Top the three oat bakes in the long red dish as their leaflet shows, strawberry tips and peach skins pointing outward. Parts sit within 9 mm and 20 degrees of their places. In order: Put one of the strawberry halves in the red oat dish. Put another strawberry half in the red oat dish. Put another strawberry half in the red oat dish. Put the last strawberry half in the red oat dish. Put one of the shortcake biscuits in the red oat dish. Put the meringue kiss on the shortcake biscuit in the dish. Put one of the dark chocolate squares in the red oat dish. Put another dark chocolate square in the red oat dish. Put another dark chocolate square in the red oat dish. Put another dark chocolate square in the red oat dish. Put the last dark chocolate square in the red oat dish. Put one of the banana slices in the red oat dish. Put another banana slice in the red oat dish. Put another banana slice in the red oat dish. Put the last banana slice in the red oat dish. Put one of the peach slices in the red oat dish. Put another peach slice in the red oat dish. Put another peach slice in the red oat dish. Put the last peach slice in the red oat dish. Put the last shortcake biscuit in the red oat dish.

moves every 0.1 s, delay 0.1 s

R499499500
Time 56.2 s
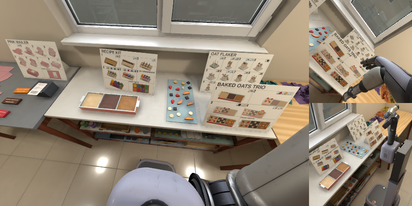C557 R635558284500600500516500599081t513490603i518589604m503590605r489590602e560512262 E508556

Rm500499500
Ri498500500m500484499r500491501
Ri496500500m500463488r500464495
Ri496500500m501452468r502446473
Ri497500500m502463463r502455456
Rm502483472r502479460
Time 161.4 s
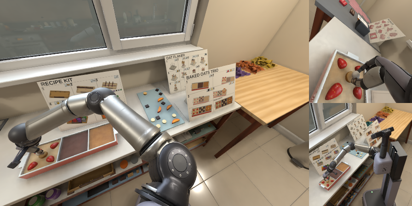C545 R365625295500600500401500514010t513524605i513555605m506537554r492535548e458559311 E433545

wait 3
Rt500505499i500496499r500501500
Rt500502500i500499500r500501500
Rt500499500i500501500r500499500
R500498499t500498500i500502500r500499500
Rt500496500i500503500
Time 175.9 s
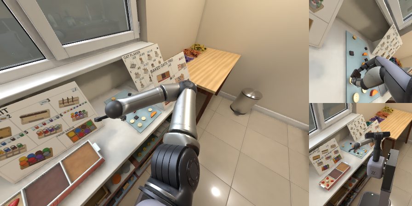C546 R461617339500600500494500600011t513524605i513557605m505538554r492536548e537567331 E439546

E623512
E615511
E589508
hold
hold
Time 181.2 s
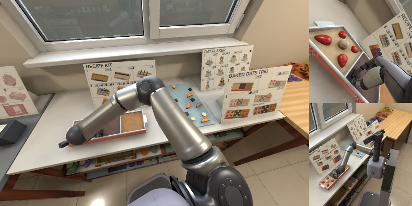C549 R427629311500600499481501598013t512522605i513558606m505538554r492536548e497552307 E474549

R500499499
Rt500497500i500501500
R500499499t500496500
R500498499
R500495499t501496500
R500489499t501496500
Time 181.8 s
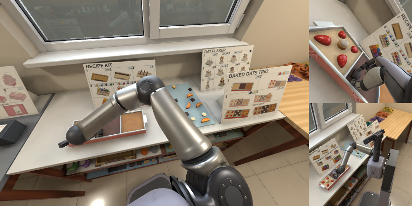C549 R427628311500600499481501598016t512521604i513561606m505538555r492536548e497552307 E474549

R502479499501501500500t501496500e506492501
R510473504501504500500
R525471511501507500500t499500500i500499500m500499504r500499503
R540476518500510500500t499501500m500500505r500498505
R551484523500512500500t499502500m500500505r500498505e544485513
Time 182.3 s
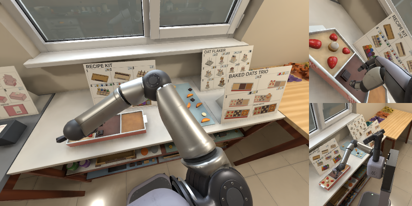C549 R432619313500600500486500599019t513517604i513561606m505537556r492535549e502548308 E474549

R557492526500513500500m500500504r500499504e547490513
R559497527500513500500t500501500r500500503e550494512
R559499527500513500500e550495509
R559499526500513500500m500500501e551498507
R559499526500513499500m500500501e551500504
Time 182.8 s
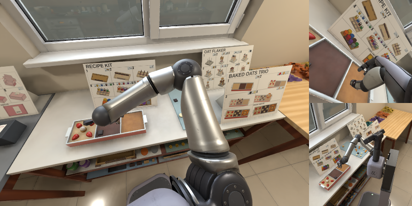C549 R457616324499600500506500600017t512519604i513560606m505537561r492534555e523543313 E474549

R559499527500513499500e551502501
R559500527500513499500e551503498
R558500527500514500500e551505495
R558500526500514500500e551507492
R558499526500514499500e550510490
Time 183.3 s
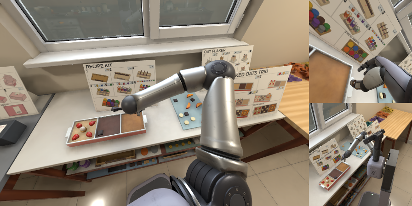C549 R483616336499600500526500597017t512519604i513560606m505537562r492534555e546543313 E474549

R559499526500513499500
R559499526500513499500
R558500526500513500500
R558499527500513499500
R558500527500513499500e538520482
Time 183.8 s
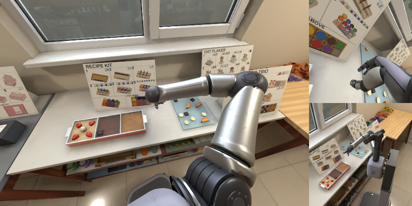C549 R509616348499600500545501589017t512519604i513560606m505537562r492534555e567549307 E474549

R558499527501513499500e534522482
R558500526501514500500e530522482
R558500526501514500500e525521483
R559500527500513499500
R559500527500513499500
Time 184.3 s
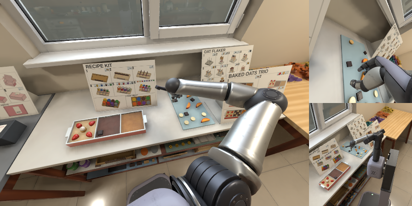C549 R536616360499600500562500578017t512519604i513560606m505537562r492534555e582557298 E474549

R558503527500513499500
R557509526500513500500
R553515524500512500500
R546521521501511499500
R534523515501509499500
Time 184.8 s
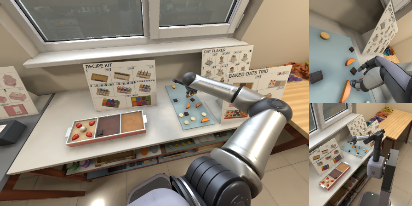C549 R561620371499600499576501565017t512519604i513560606m505537562r492534555e587563294 E474549

R520523509501507499500
R510518505
hold
hold
hold
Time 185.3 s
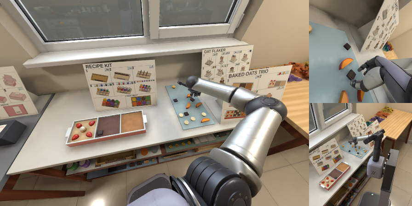C549 R569628374500600500581500559017t512519604i513560606m505537562r492534555e586564296 E474549

hold
R502505501500498500500t500497500i500503500
R505512503500497500500
R505518503500497500500
R503519501
R500513500
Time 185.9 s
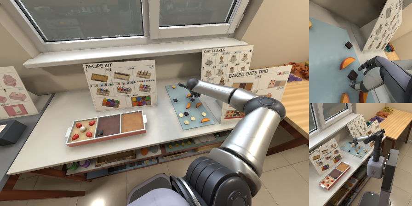C549 R570633375500600500579500561021t512516604i513563606m505537562r492534555e585565296 E474549

hold
hold
hold
Rt500505500i500495500
R500499500t500506500i500494500
R500499500499499500500i500493500
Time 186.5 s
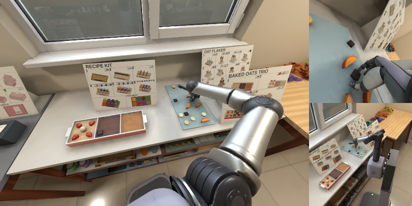C549 R570635375500600500579500562019t512518604i513561606m505537562r492534555e585565297 E474549

Rt500505500i500493500
Rt500504500i500493500
Rt500501500i500496499
Rt501505499i501493498m500500499r500500499
R499498499t501507498i501492497m500500497r500500497
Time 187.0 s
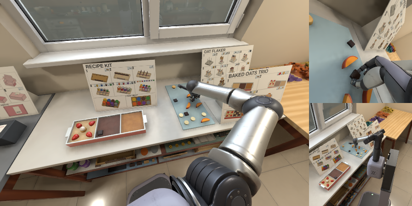C549 R571635376500600499578501562013t512521605i512555606m505537562r492534555e585565297 E474549

R499488499501500499500t501510498i501492498
R496476498501499499500m500500497
R486465494501496499500t500509498m500500497r500500498
R473461488500492500500r500500498
R459464482500489500500e505499494
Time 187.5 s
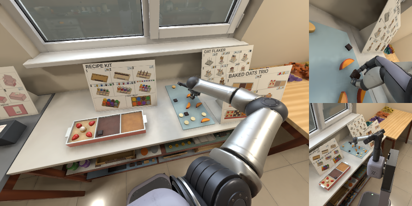C549 R568627374501600500577499564012t512522605i512555606m505537558r492534552e586564295 E474549

R449471479500488500500i502491498m500500497r500500498e500496499
R443480476500487500500e495492504
R440486475500487500500e489486509
R438492474499486500500r500501499e486485512
R438496474499486500500e481482515
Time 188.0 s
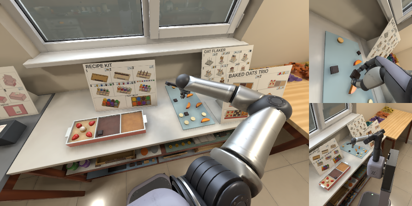C549 R545617365501600501563499578011t512522604i513555606m505537555r492534549e586562295 E474549

R438499474499486500500e477481517
R438500474500486500500e473480518
R438500474500486500500
R438500474500486501500
R438500474500487501500
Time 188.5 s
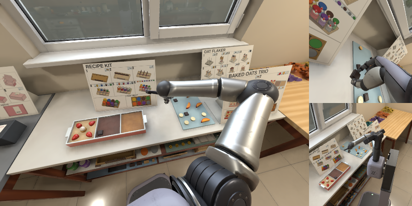C549 R518617355501600501545499589011t512522604i513555606m505537554r492535549e575553303 E474549

R438500474500487501500
R438500474500486500500e456487517
R438500474499486500500t502508498r500501499e454490515
R438499475499486500500e453492513
R438499474500486501500e451492509
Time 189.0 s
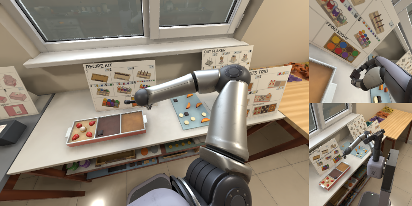C549 R490617344501600501526499597011t512522604i513555606m505537554r492535548e556546311 E474549

R438499474500486501500e450495507
R438500474500486500500e449497504
R438500474500486500500e449499502
R438500474500486500500e449501499
R438500473500486501500e450504497
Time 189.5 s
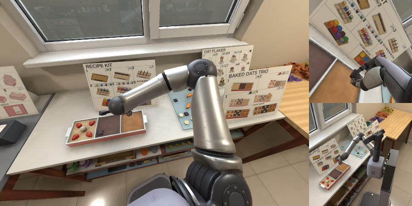C549 R463617333501600501505499600011t513522604i513555606m505537554r492536548e534543314 E474549

R439502474500486501500
R445508476500487501500
R453513480500489500500
R466517485500492500500
R479517491500494501500
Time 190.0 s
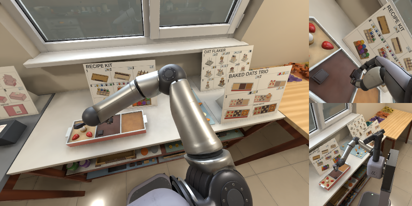C549 R439620324501600500486500599011t513522604i513555606m505537554r492536548e513546312 E474549

R491512496
R497506498
Re501504502
R500500499
hold
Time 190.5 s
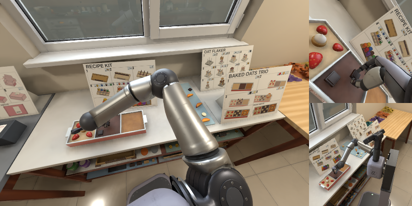C549 R435624322500600500482500598011t513522604i513555606m505537554r492536548e507549311 E474549

hold
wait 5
R501503499
R502508499
R502512499
R501511499
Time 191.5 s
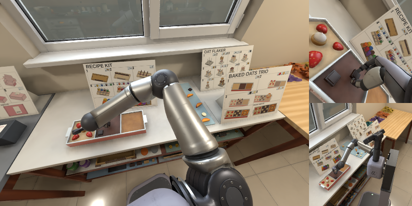C549 R435626322500600500482500598011t513522604i513555606m505537554r492536548e508550312 E474549

R500507500
R500503500
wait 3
Rt500504499i500496499
Rt500499500i500499500
R500498499t500499500i500502500
Rt500498500i500503500
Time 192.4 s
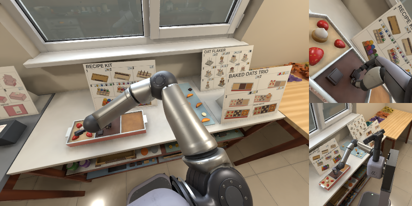C549 R436629322500600500482500598013t513521604i513555606m505537554r492536548e507551312 E474549

Rt500497500i500504500
Rt500493500i500508500m500500502r500499502
Rt500496500i500506500m500500505r500499504
Rm500500505r500498505
Rm500500505r500499505
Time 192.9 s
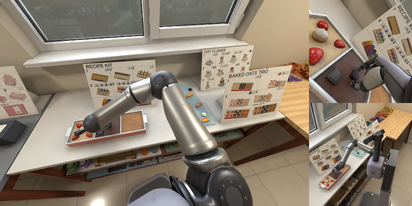C549 R436628322500600500482500598022t513515605i513563606m505537556r492535550e507551312 E474549

hold
R499498499m500500502r500500502
R499496499
R500489500i500499499m500500501r500500501
R502479501
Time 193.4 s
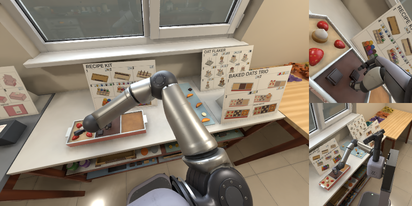C549 R435628322500600500482500598023t513515604i513564606m505537561r492534555e507551312 E474549

R512472505499499499500i499500500e520486502
R527471513e535483505
R543476521e550485508
R554485526500499500500e560491509
R559492528500498500500
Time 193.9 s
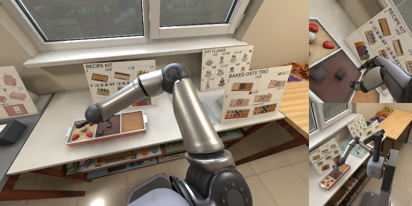C549 R443618326501600500481501598022t513515604i512564606m505537562r492534555e518545313 E474549

R561497529
R561499530500498500500
R561499530e565508494
R561499530e564512490
R560499529500499499500e563515486
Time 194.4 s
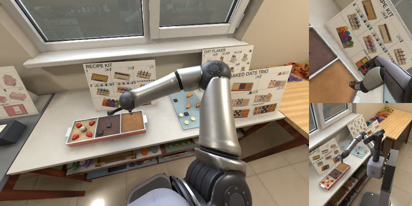C549 R470616339500600500478500598022t513515604i512564606m505537562r492534555e546545313 E474549

R560499529500498499500e559518482
R560500529
R560500530500498500500
R560499530
R560499530501499500500
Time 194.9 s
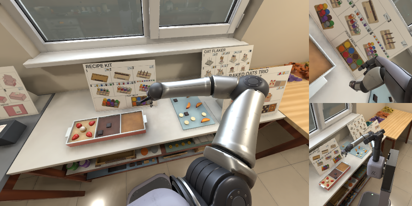C549 R497616352500600499476501597022t513515604i512564606m505537562r492534555e572553305 E474549

R561500530501499499500
R560503530500498499500
R560508529500498499500
R555514527
R549521524
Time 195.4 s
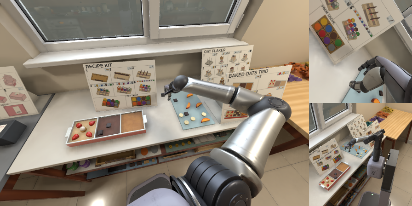C549 R524617365500600499473501596022t513515604i512564606m505537562r492534555e587564294 E474549

R537524518500499500500
R524524512
R512519505
R504511502
hold
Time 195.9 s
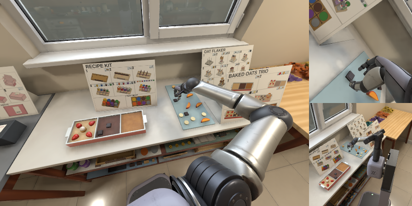C549 R540627373500600499472501596022t513515604i512564606m505537562r492534555e590569291 E474549

hold
hold
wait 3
R498499499
hold
hold
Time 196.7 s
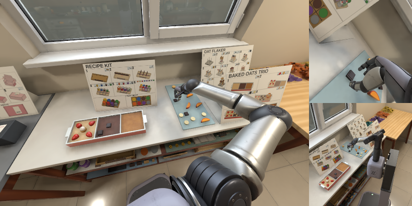C549 R540628373500600500472500596022t513515604i512564606m505537562r492534555e590569291 E474549

hold
R498506503501500500500
R498513505
R498519505
R499520503
R499514501
